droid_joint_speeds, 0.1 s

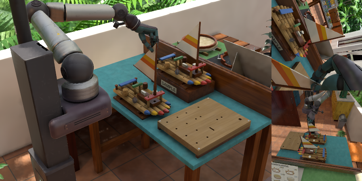R joints -89 68 -92 111 -121 -37 150, 513 120 347, 6 -50 -87, 100 7 3, 0, tips 14 38 123, 22 50 125, 7 49 125, -10 43 56, -22 42 51. Torso joints 820. Base. Camera -421 -1022 986, 51 70 -50, 80 -60 -3

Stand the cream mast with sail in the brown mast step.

[0.01, -0.03, 0.02, 0.05, 0.03, 0.05, -0.06, 1.00, 0.000, 0.000, 0.000, 0.000, 0.000, 0.000, 0.000, 0.000, 0.000, 0.000, 0.000, 0.000, 0.000, 0.000, 0.000, 0.000, 0.000, 0.000, 0.00]
